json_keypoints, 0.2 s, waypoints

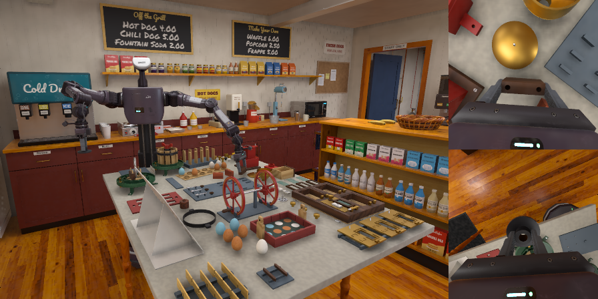R 538 -338 283, 0 0 -100, -100 3 0, 33. L 453 657 47, 13 14 -98, 72 -69 0, 83. Base. Camera 2260 65 621, -95 24 -22, 25 97 -1
{"right": {"points": [538.1, -337.9, 402.7, 564.4, -339.1, 282.7, 511.8, -337.3, 282.7]}, "left": {"points": [436.7, 640.0, 164.9, 490.0, 621.9, 47.2, 415.7, 692.9, 47.4]}, "base": [0.0, 0.0, 0.000]}

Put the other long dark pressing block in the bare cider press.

{"right": {"points": [537.3, -338.1, 404.0, 547.6, -338.5, 284.0, 527.6, -337.9, 284.0]}, "left": {"points": [436.7, 634.7, 210.6, 485.2, 618.1, 92.6, 419.3, 683.5, 92.8]}, "base": [0.1, 0.0, 0.000]}
